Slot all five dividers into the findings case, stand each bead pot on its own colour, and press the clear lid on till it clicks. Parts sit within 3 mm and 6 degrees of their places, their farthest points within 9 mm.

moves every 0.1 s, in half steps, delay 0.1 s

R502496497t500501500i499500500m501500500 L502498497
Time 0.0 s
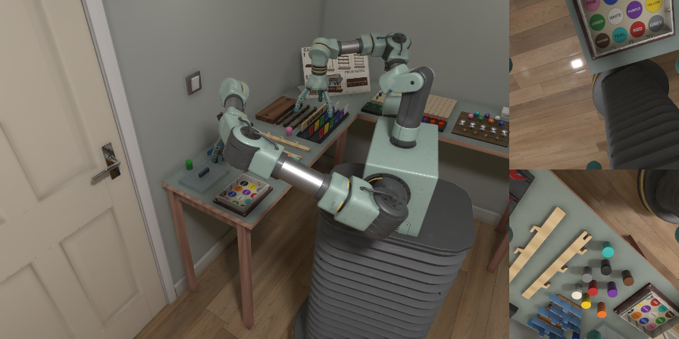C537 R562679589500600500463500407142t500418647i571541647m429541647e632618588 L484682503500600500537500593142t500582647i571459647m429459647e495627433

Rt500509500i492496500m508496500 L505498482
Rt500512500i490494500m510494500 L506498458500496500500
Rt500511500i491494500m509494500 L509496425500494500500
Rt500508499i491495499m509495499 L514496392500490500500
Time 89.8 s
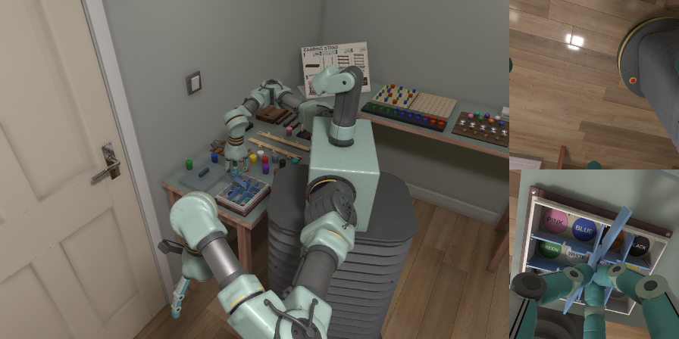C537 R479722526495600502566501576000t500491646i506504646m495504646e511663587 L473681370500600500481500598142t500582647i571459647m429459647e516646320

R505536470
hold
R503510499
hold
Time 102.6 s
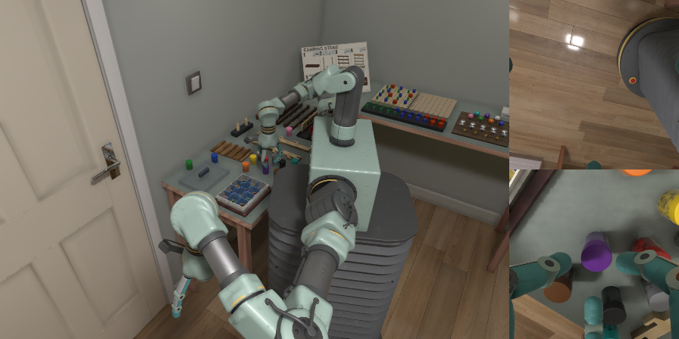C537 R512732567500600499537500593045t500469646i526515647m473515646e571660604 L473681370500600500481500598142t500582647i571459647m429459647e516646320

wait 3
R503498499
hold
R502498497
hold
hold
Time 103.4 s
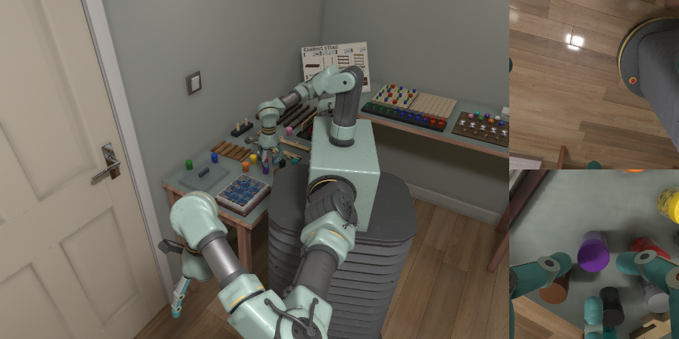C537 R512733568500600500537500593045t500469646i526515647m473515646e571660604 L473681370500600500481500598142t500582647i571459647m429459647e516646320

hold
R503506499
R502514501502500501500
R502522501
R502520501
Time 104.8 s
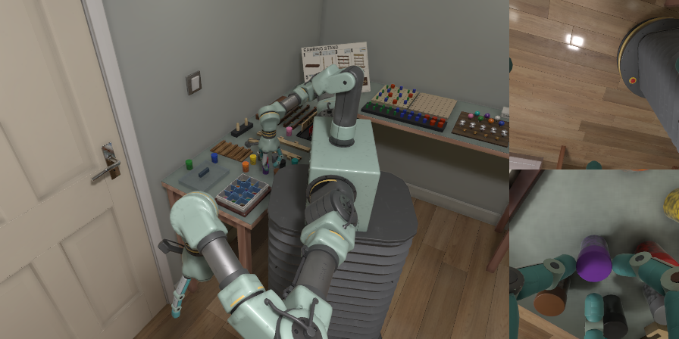C537 R512737568500600500537500593037t500473647i523513647m477513646e570661604 L473681370500600500481500598142t500582647i571459647m429459647e516646320

Rt500504501i497498501m503498501
Rt500498501i502501501m502499501
Rm503498501
Rt500505498i495496498m503498498
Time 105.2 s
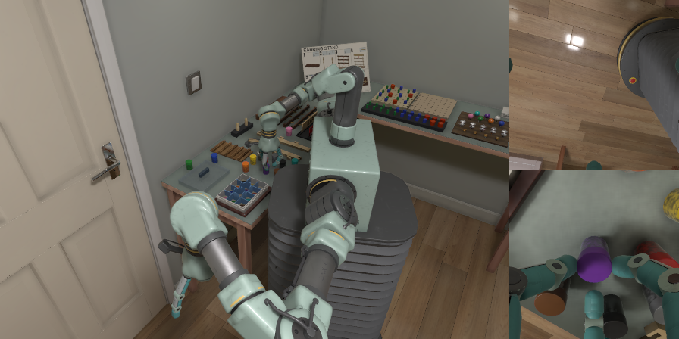C537 R513737568500600500537500593034t500474647i522513647m481511647e570661604 L473681370500600500481500598142t500582647i571459647m429459647e516646320

Rt500510497i490494496m507496496
Rt500512496i487492495m509495495
R501488498
R501468498i491489495
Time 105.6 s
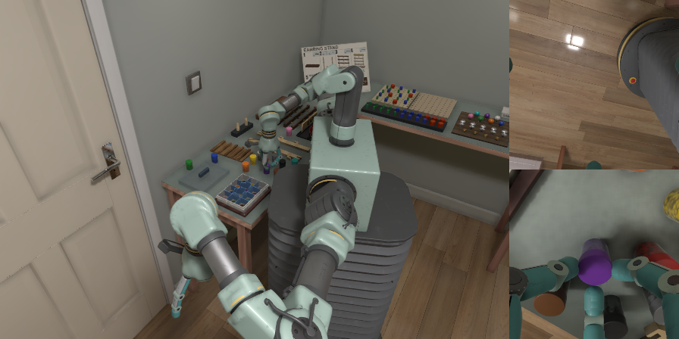C537 R512737568500600500537500593023t500478646i517515646m489507642e570661604 L473681370500600500481500598142t500582647i571459647m429459647e516646320

R499440494
R493412486500498500500i493488495m501500500
R478412461
R457436428500496500500i494487496
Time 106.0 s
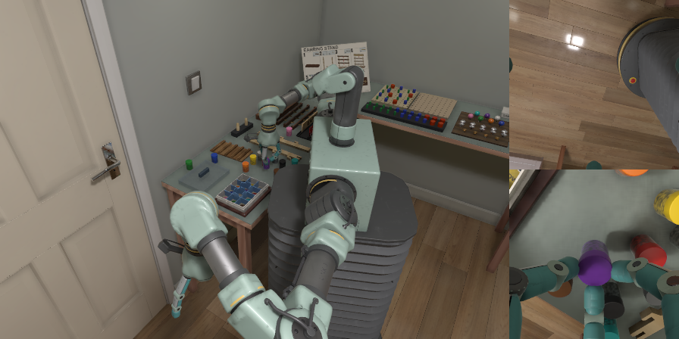C537 R511725566500600500536500593022t500477646i517514646m489506643e570659604 L473681370500600500481500598142t500582647i571459647m429459647e516646320

R439468400
R429488383500496500500e331506484
R429496379
R431498383500496500500
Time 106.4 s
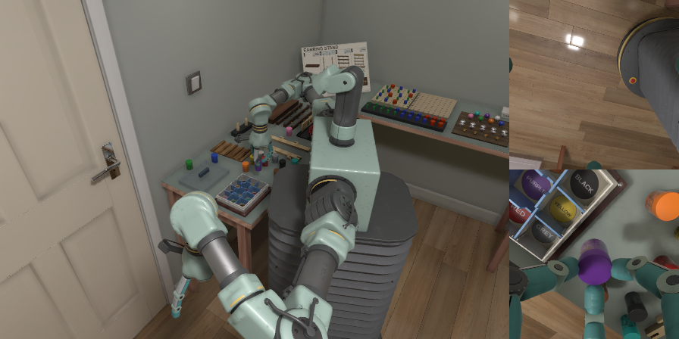C537 R500722549500600500534500594023t500477646i519513647m490507642e545660602 L473681370500600500481500598142t500582647i571459647m429459647e516646320

R442502399
R457508424
R473512451
R488508475
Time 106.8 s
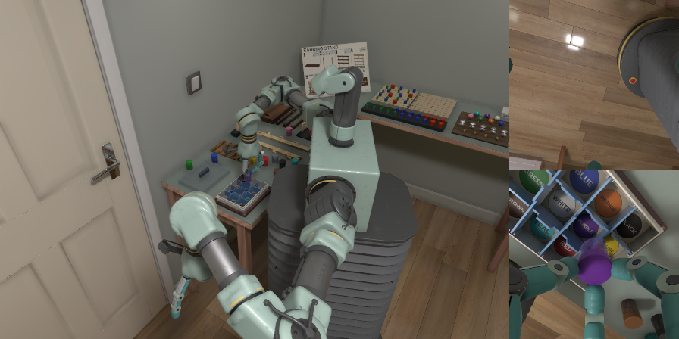C537 R492723535500600501533499594023t500477646i519513647m490507642e528661597 L473681370500600500481500598142t500582647i571459647m429459647e516646320

hold
hold
hold
hold
R503518499501500503500t500508497i492487494
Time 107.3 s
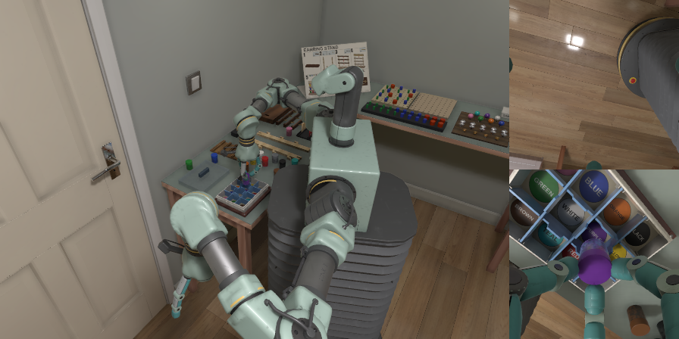C537 R491724533500600500533500594023t500477646i519513647m490507642e524663595 L473681370500600500481500598142t500582647i571459647m429459647e516646320

R503538499502500504500
R503556499
R502560501
R502550501
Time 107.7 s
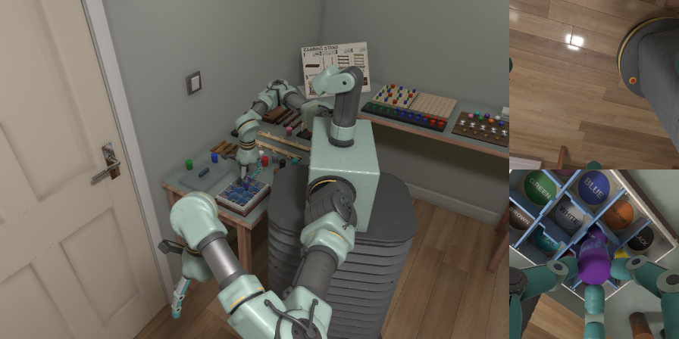C537 R491729533499600501533499594023t500477646i519513646m490506642e524665595 L473681370500600500481500598142t500582647i571459647m429459647e516646320

R502534501
R503518499
hold
hold
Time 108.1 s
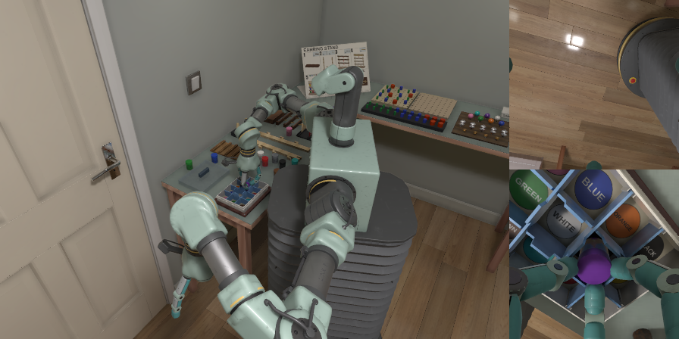C537 R491735533498600501533499594023t500477646i519512646m490506642e524669594 L473681370500600500481500598142t500582647i571459647m429459647e516646320

hold
hold
R502498501t500507498i493492497
R502496501t500502499i498497499
Rt500499500i501500500m499500500
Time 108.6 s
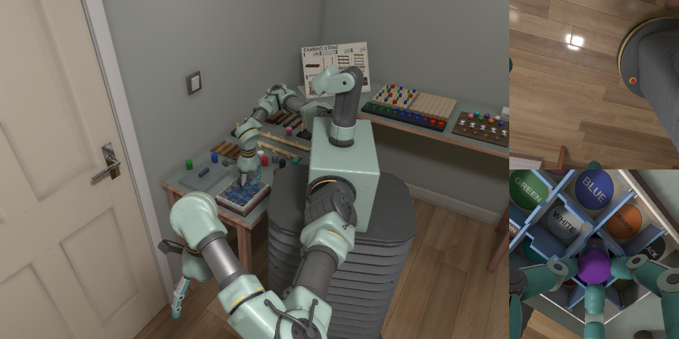C537 R491736533498600501533499594023t500477647i520512647m490506642e524669594 L473681370500600500481500598142t500582647i571459647m429459647e516646320

R502494501t500498500i502501500m498501500
R502476504t500497500i502501500m496502501
R505458511t500496500i503502500m496503501
R515454546500502500500t500493500i505502500m489506503
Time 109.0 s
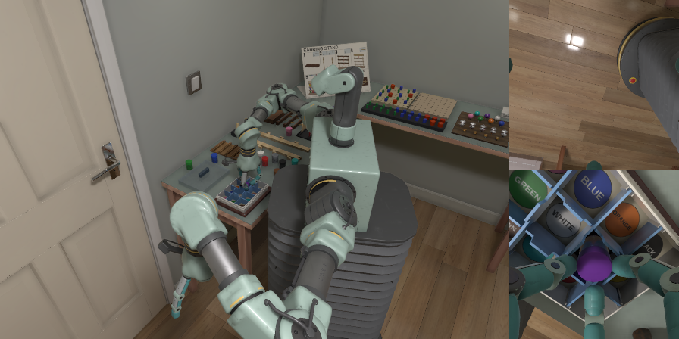C537 R491734533498600501533499594029t500474647i522514647m488508643e524669594 L473681370500600500481500598142t500582647i571459647m429459647e516646320

R525466586500506500500t500496500i504502500m489506503
R534480623498508499500m490505503
R539490641498508499500i501500500m494503502
R540496646498508499500m496502501
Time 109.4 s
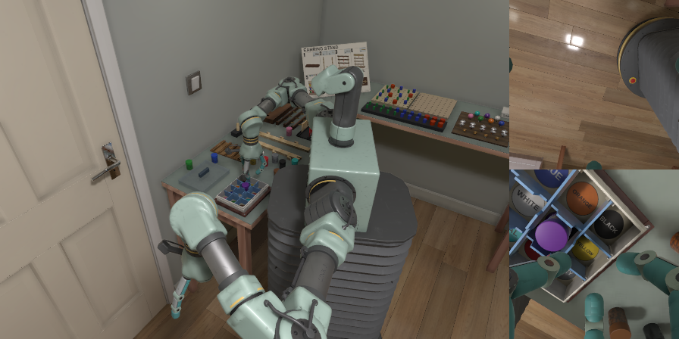C537 R495729550499600501536500593044t500469647i526516647m476514646e543663601 L473681370500600500481500598142t500582647i571459647m429459647e516646320

R540498646500508500500
R540498646500508500500
R540498646500508500500
R540500642499508497500
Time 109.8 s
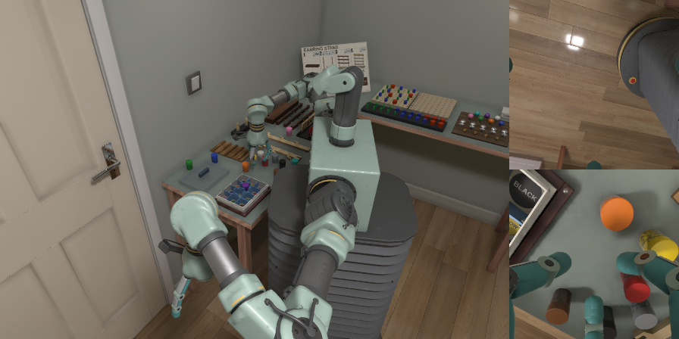C537 R501729571499600500540500592045t500469647i526515647m474515647e560661604 L473681370500600500481500598142t500582647i571459647m429459647e516646320

R538506631501508498500
R530516599501506498500
R519524565500504500500
R510520533
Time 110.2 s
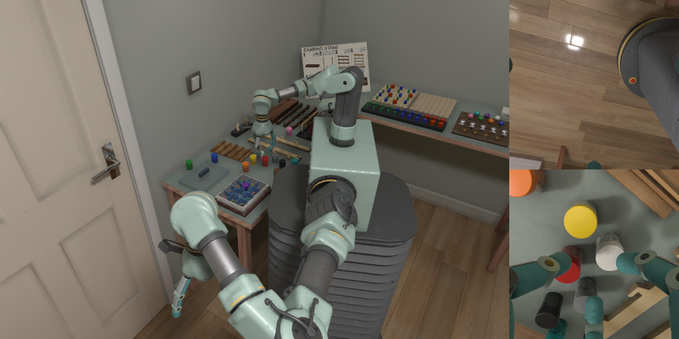C537 R506731591500600500544500590045t500469647i526515647m474515647e574659603 L473681370500600500481500598142t500582647i571459647m429459647e516646320

hold
hold
R503498499
hold
